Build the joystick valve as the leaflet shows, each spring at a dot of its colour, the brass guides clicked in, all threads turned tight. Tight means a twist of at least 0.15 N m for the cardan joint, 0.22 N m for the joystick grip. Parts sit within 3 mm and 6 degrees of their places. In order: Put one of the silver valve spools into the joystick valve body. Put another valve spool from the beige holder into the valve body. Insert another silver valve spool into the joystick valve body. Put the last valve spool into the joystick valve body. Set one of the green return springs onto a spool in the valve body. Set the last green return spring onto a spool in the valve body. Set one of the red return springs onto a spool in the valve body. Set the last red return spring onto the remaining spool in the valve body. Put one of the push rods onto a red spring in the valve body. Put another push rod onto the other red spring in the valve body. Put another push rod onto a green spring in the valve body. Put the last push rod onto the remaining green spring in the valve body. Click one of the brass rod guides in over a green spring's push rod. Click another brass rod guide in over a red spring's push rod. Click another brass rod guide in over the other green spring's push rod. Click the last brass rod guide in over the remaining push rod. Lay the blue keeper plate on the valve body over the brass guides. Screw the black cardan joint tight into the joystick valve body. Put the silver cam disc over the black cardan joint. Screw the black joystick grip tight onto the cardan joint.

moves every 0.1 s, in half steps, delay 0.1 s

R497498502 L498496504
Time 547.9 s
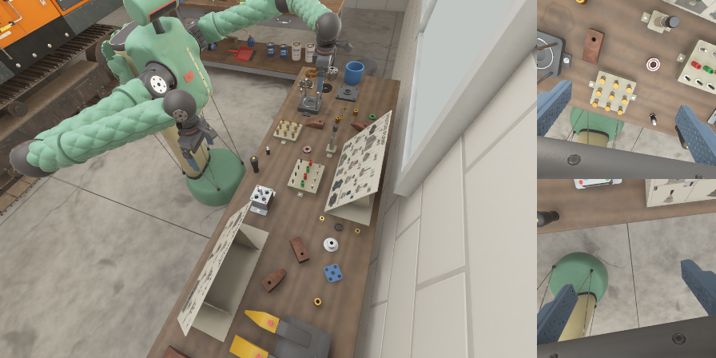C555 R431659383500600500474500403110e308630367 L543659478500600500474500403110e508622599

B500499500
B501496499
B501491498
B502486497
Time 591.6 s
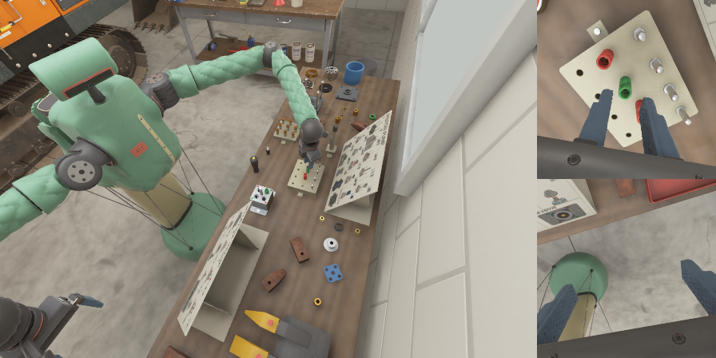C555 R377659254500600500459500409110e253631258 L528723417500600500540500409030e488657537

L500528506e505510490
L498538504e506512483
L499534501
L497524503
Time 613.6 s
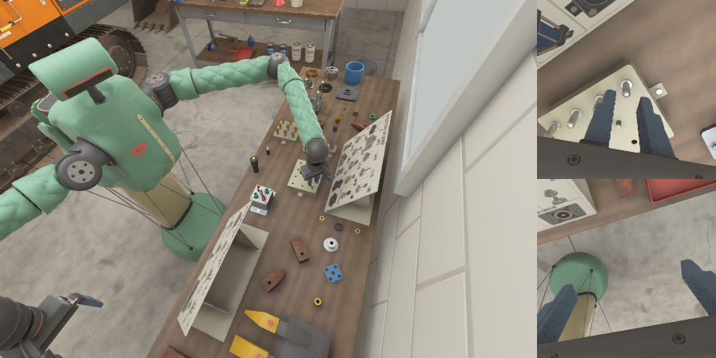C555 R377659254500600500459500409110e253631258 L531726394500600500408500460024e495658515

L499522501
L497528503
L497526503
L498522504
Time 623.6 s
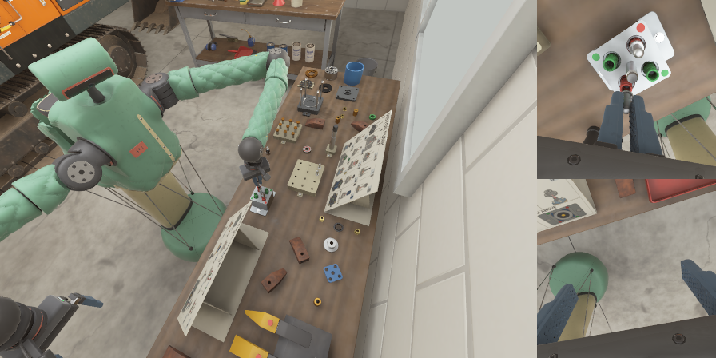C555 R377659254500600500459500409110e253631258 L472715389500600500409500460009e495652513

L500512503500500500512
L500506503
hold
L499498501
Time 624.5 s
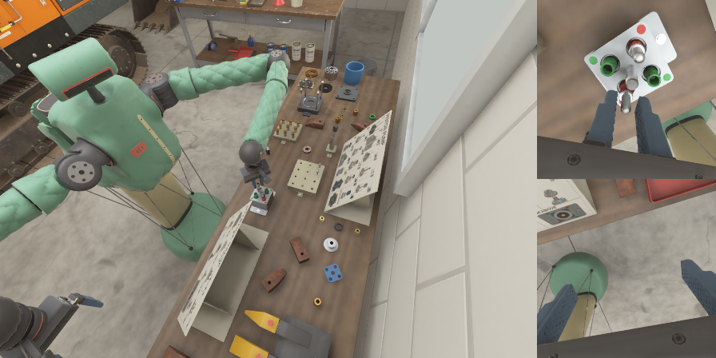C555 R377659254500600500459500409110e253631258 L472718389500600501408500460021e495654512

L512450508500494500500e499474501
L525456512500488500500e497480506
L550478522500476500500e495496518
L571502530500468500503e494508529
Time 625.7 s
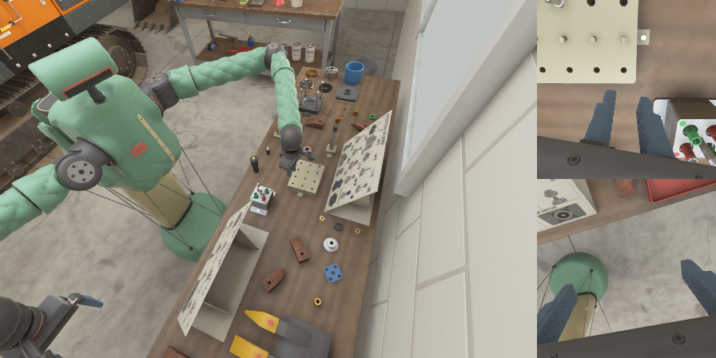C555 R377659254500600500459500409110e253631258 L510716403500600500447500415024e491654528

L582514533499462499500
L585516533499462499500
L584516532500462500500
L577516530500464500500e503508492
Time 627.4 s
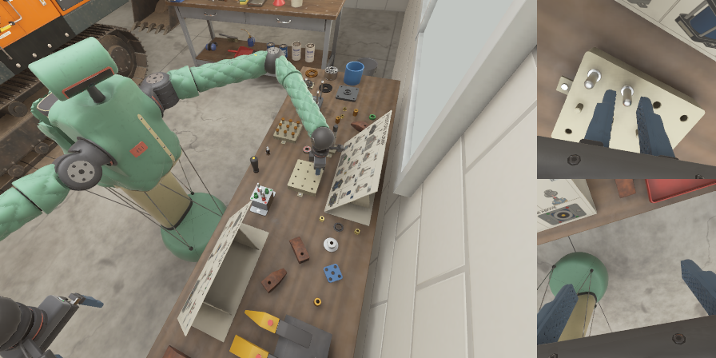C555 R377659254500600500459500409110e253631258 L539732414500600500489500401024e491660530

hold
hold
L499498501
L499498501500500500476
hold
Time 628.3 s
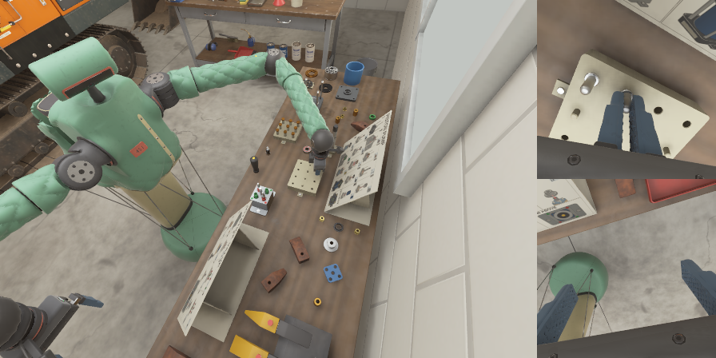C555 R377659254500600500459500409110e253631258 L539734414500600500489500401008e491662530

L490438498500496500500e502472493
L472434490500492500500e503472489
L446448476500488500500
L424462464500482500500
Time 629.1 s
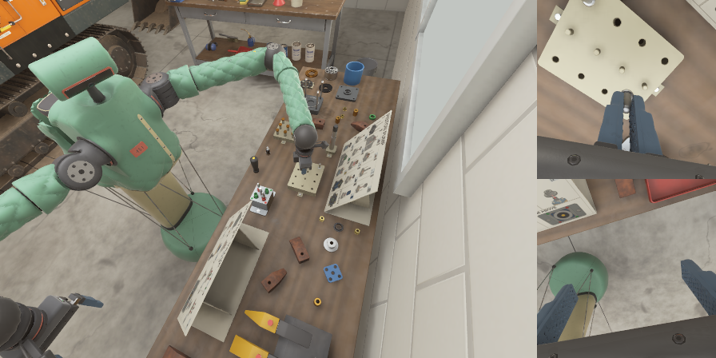C555 R377659254500600500459500409110e253631258 L519718404501600500507500400008e491654528

L396478454500474500500e513492452
L399478455500474500500e514494450
L400478456499474501500e512490445
L403480456499476501500e512492443
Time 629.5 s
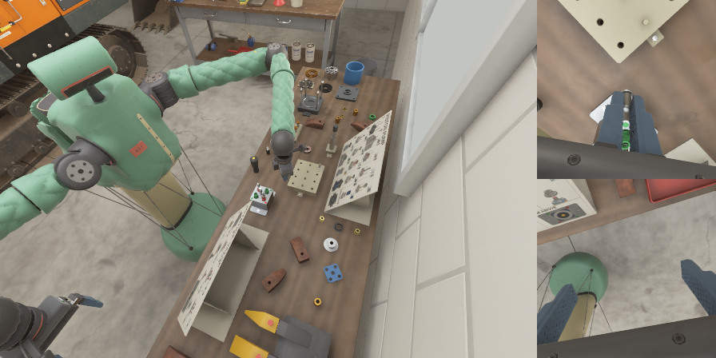C555 R377659254500600500459500409110e253630258 L501715396501600500523500403008e493651521

L419488465499480501500e511496450
L443508476500486500500e509506457
L469518490501492501500e507514475
L489510497e505512485
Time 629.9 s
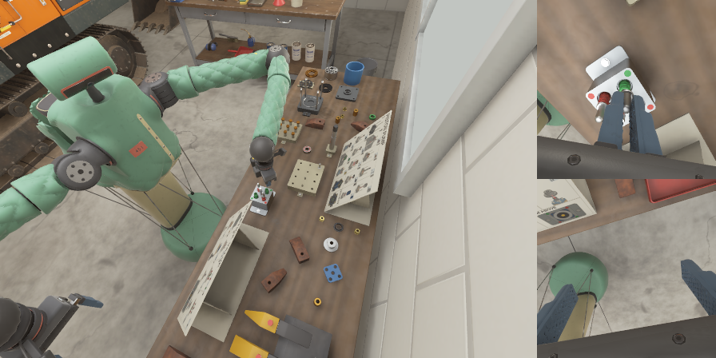C555 R377659254500600500459500409110e253630258 L482713387501600500539500408008e495650512

L499500501499498501500e502504490
hold
hold
L498500504
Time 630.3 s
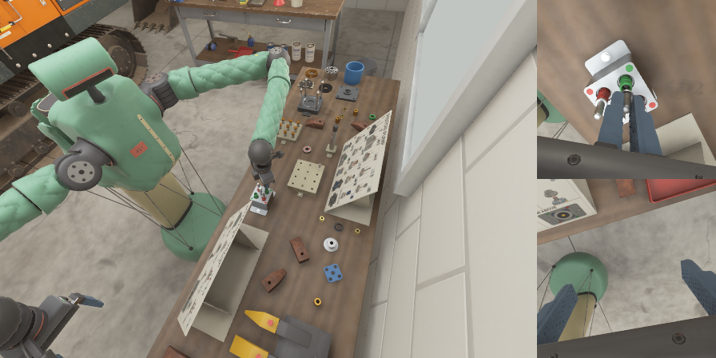C555 R377659254500600500459500409110e253631257 L480715386500600500541500409008e495650511

L497506506
L498510504
L500510503
L500510503
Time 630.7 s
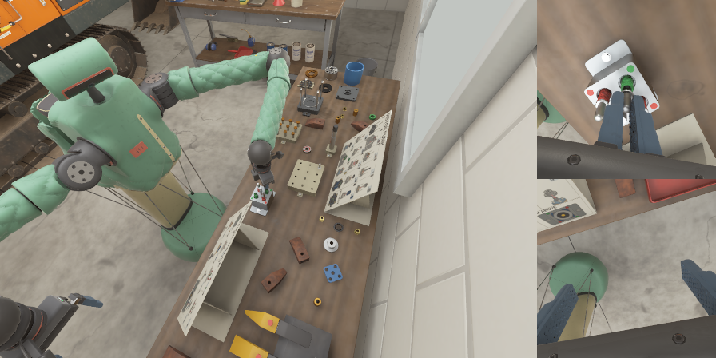C555 R377659254500600500459500409110e253631258 L480716386500600500541500409008e495651511

L498510504499500499513
hold
hold
hold
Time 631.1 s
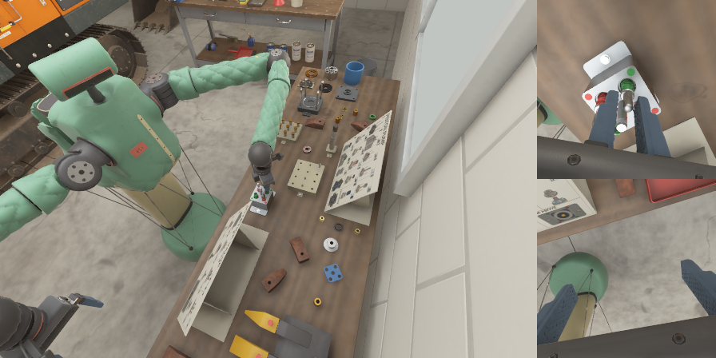C555 R377659254500600500459500409110e253631258 L480718386500600500541500409021e495652512

hold
hold
L499478501
L501460504
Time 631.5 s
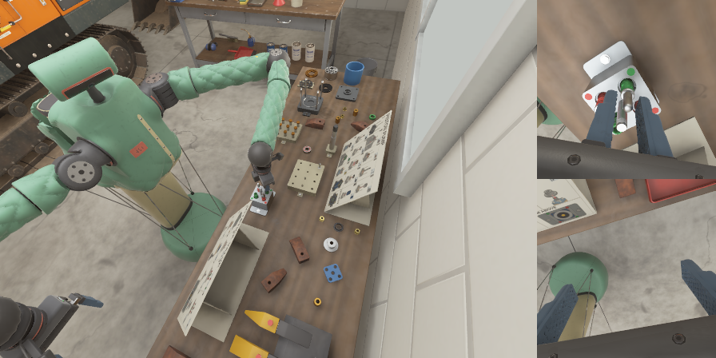C555 R377659254500600500459500409110e253631258 L480718386500600500541500409021e495652512

L511450509
L526460520
L554478535e493492525
L576502547501500501503
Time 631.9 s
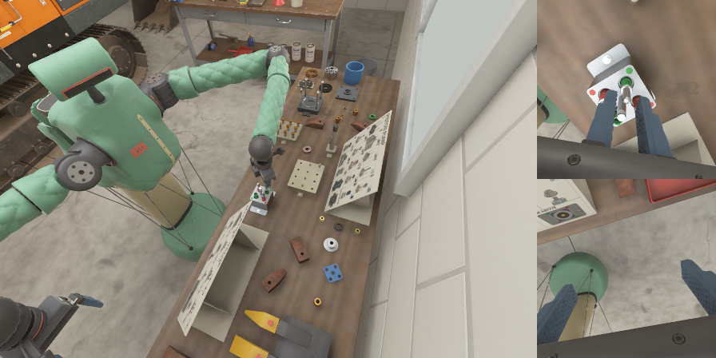C555 R377659254500600500459500409110e253631258 L483710388500600500541499409021e495649514

L591516558
L592520559
L591518558e490514542
L591518558e490512536
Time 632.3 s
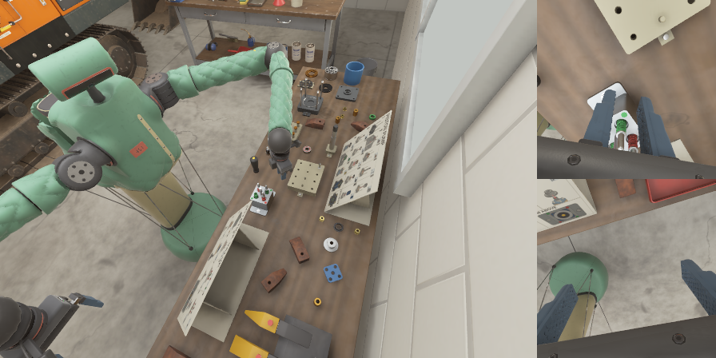C555 R377659254500600500459500409110e253631257 L500712398499600500541500409024e492651524

L592518556e492514529
L592520556e493516522
L592518556e493514522
L591518558e495514515
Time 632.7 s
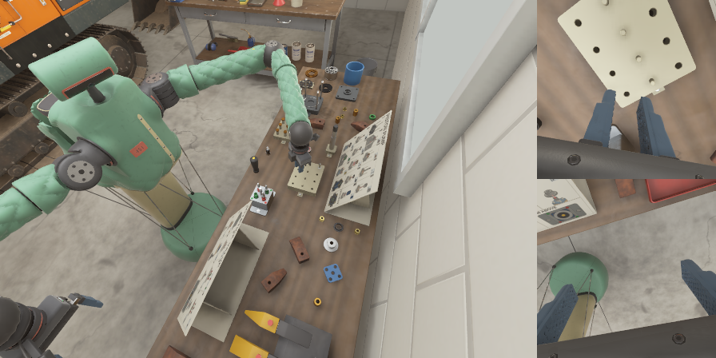C555 R377659254500600500459500409110e253631258 L519717409499600500540500409024e490653532

L591518558e497516511
L585520555e497514508
L563526542
L537532526
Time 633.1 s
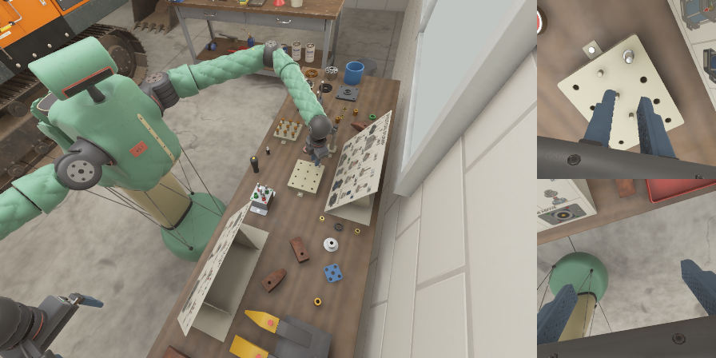C555 R377659254500600500459500409110e253631258 L538721420499600500541500409024e488655537

L516522512
hold
hold
hold
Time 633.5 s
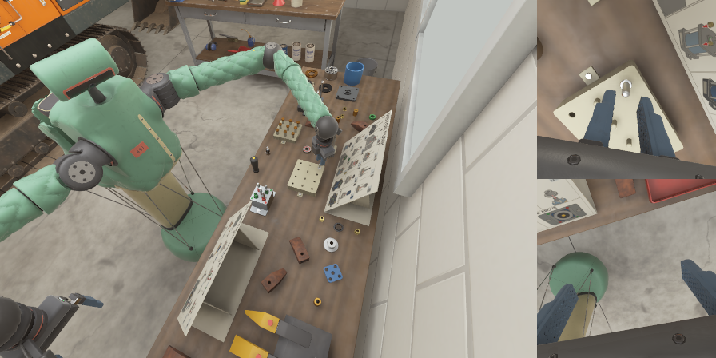C555 R377659254500600501459500409110e253631258 L543726423500600500541500409024e488658537

L498504504
L500512506
L500526506
L500534503
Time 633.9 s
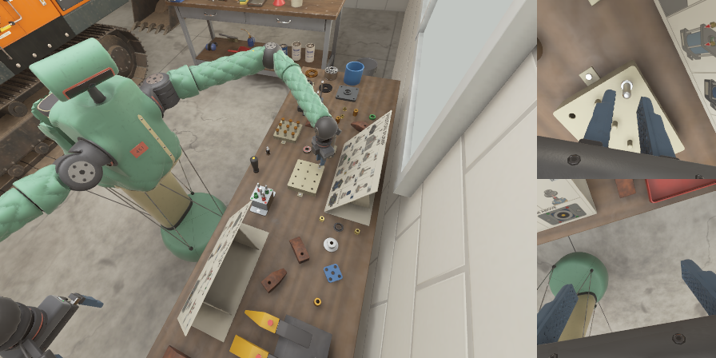C555 R377659254500600500459500409110e253631257 L543727424500600500541500409024e488658537

L497534503
L499522501499500499500
hold
hold
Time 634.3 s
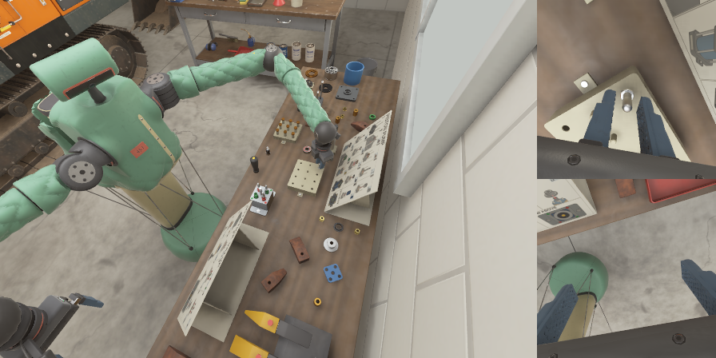C555 R377659254500600500459500409110e253631257 L543734424500600500541500409024e488661537

hold
L497498503500500500476
hold
hold
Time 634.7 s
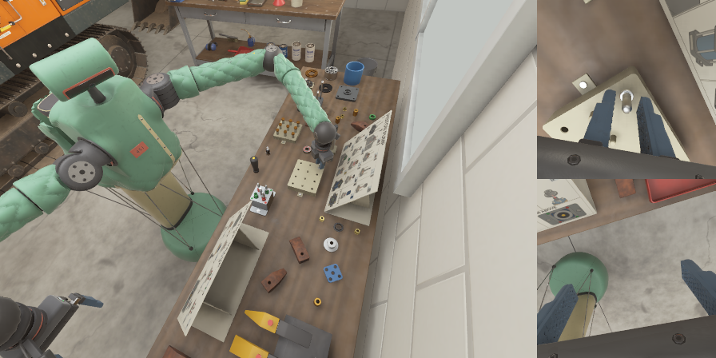C555 R377659254500600500459500409110e253631257 L542734424500600500541500409021e488661537

L500498503
L500484503
L500458503e503482492
L489436497e503474492
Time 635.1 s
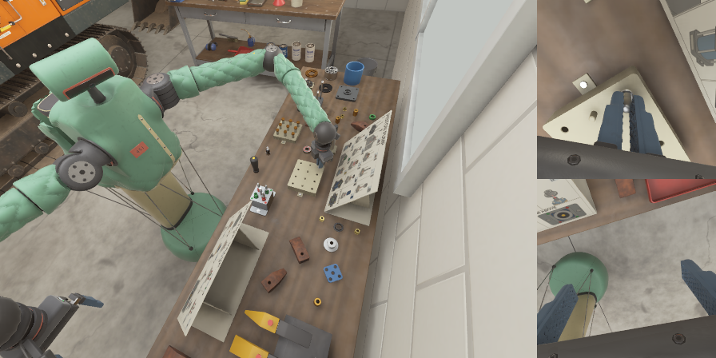C555 R377659254500600500459500409110e253631257 L542733424500600500541500409009e488661537

L471428486e505474487
L443440471e506482483
L421450456e508480476
L406460448e510482472
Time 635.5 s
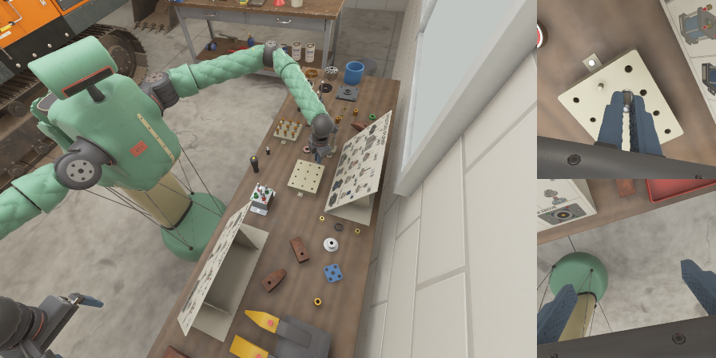C555 R377659254500600500459500409110e253630258 L537721420501600500541500409009e488655537

L400462445
L402460446
L399464446
L399462446e515482454
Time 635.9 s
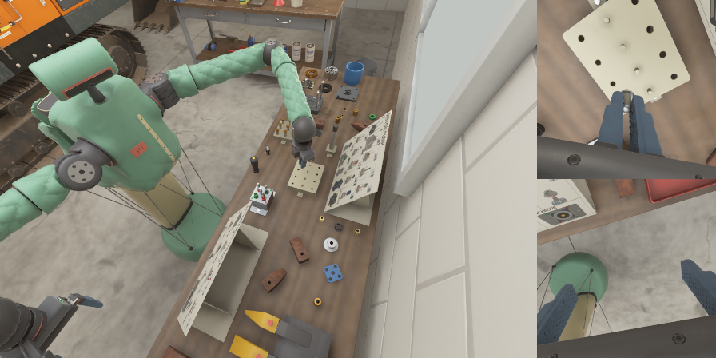C555 R377659254500600501459500409110e253631257 L518713409501600500541500409009e489652533

L402464446e515478448
L400462445
L400464448
L402464446
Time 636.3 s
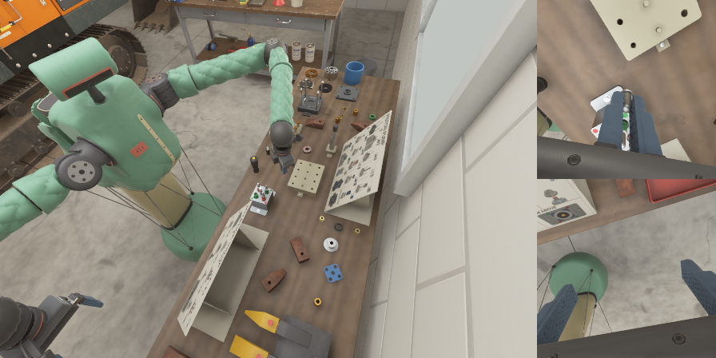C555 R377659254500600500459500409110e253631257 L497706397501600500541500409009e492647524

L400470445499502501500e514480427
L405494449
L413530455
L436560469
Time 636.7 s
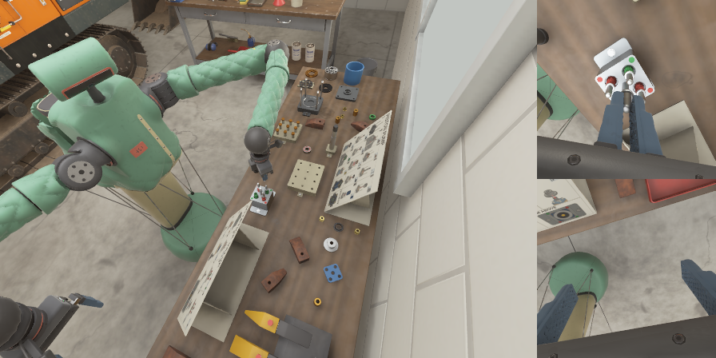C555 R377659254500600500459500409110e253631257 L478701386501600500540500408009e495643511

L467568484
L487552495
L496526501
hold
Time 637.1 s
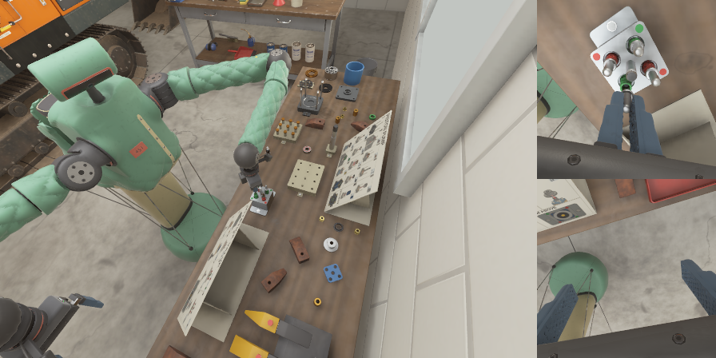C555 R377659254500600501459500409110e254631257 L469713381500600500540500408009e496650504

hold
hold
L499506501
L498514504e502506493
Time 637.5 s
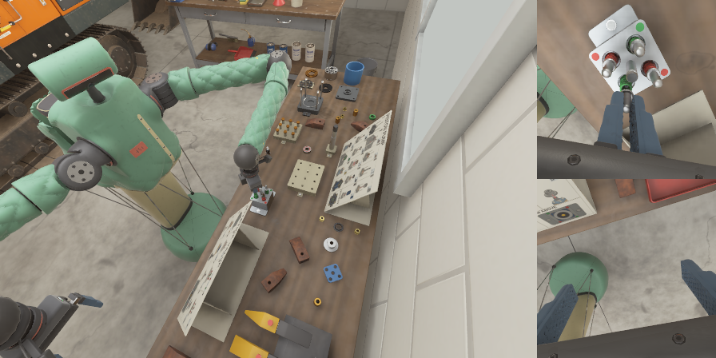C555 R377659254500600500459500409110e253631258 L469715381500600500540500408009e496650504

L498516504
L498512504500500500512
hold
hold
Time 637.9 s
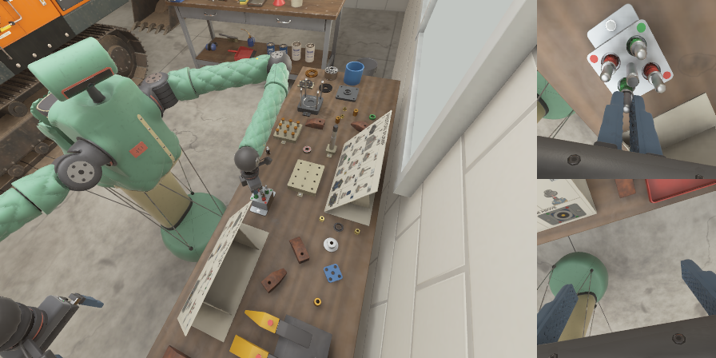C555 R377659254500600500459500409110e253631257 L468718381500600500540500408009e497651504

hold
hold
L500498503
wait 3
L497478503
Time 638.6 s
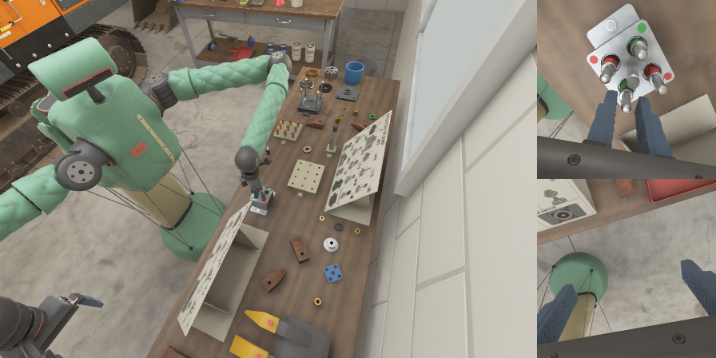C555 R377659254500600500459500409110e253631257 L469718381500600500540500408021e497651504

L500458506
L509448513500498500500
L521456529
L543476553500496500500e491492552
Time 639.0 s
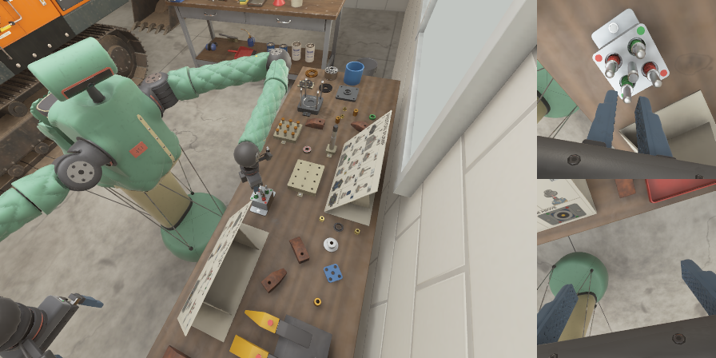C555 R377659254500600501459500409110e253631257 L470711382500600500541500409021e496649505

L560494575500496500522e485502573
L571506587500496500500e482514587
L574510590500496500500e479518587
L573510588500494500500e477514581
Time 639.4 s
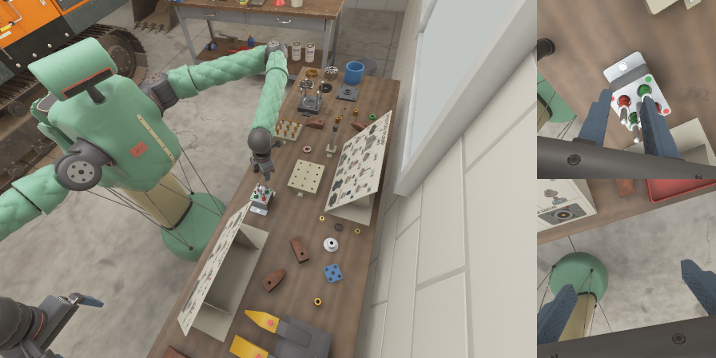C555 R377659254500600500459500409110e253631257 L482710397500600500543500410041e493648521

L571510587500494500500e474512578
L573508588500494500500e473514571
L574508587e473514565
L574508590500496500500e472514564
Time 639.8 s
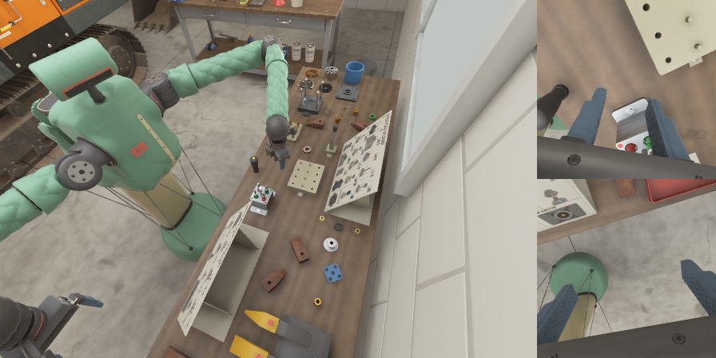C555 R377659254500600501459500409110e253631257 L495712412500600500546500411043e487651538

L571510587501494499500e472512561
L573508588500494497500e472510553
L571508587499494499500e472512550
L574508590500494500500e472508547
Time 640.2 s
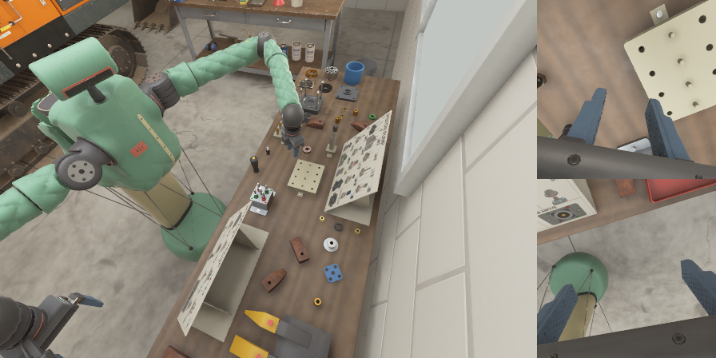C555 R377659254500600500459500409110e253631257 L512715432500600500550500413043e480653553

L571510587500496500500
L573510588501496499500
L573508585501494499500
L573510588500494500500e483504523
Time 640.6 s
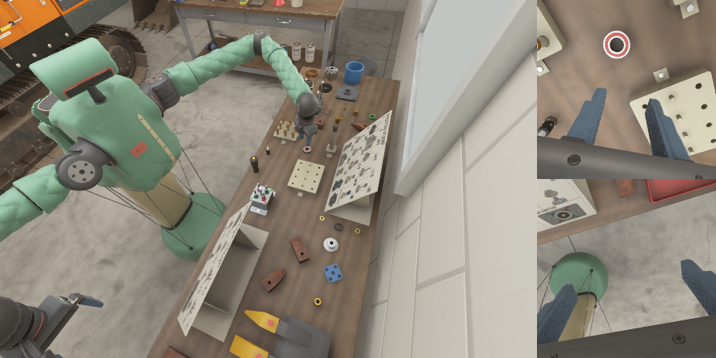C555 R377659254500600501459500409110e253632257 L527717450500600500553500415043e474655563

L573510588500494500500
L573508588
L571508587501496499500
L573510588501494499500
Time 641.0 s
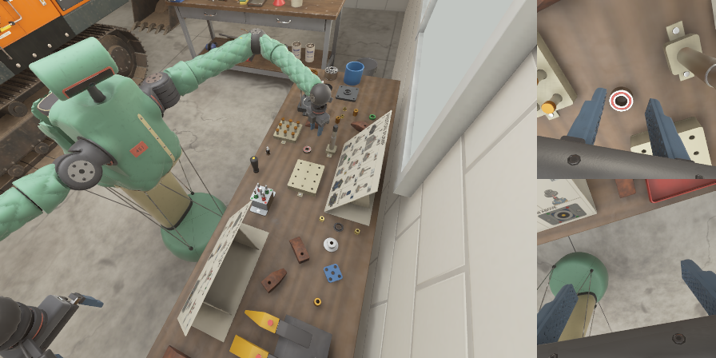C555 R377659254500600500459500409110e253631257 L543719467500600500555500417043e469656569

L573510588499494499500e494506508
L573508588499494499500e500498500
L573508588
L573510588501494499500
